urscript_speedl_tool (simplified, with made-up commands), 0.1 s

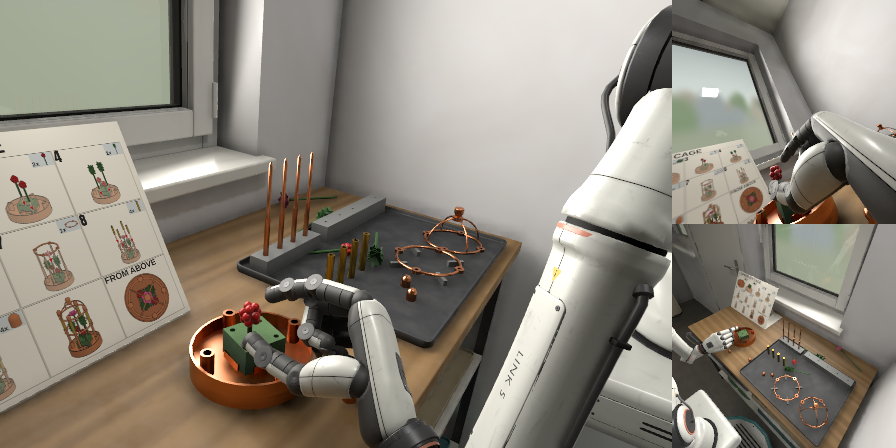R -45 310 474, -88 13 47, 29 -64 72, 21, tips 21 37 177, 21 96 178, 9 61 96, -14 59 85, -31 57 77. Base. Camera 412, 4 36 93, 99 -11 0

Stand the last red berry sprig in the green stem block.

speedl(in_tool([-0.028, 0.051, -0.063, 0.00, -0.25, 0.05]), a=5)
rq_move(207)
set_thumb([0.000, 0.000, 0.000])
set_index([0.000, 0.000, 0.000])
set_middle([0.000, 0.000, 0.000])
set_ring([0.001, -0.011, 0.016])
set_little([0.001, 0.000, 0.014])
set_base([0.000, 0.000, 0.00])
